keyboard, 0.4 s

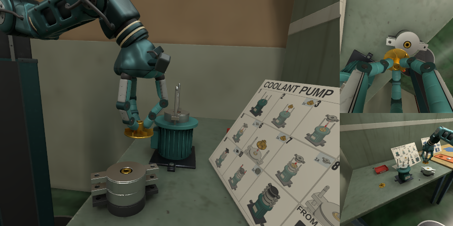R -59 112 388, 0 100 1, -100 0 -3, 14, tips 0 -16 152, 14 8 152, -12 7 152. Base. Camera 287, 1 23 97, 100 -5 0

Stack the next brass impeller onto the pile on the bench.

> a18 f49 s28 e8 x14
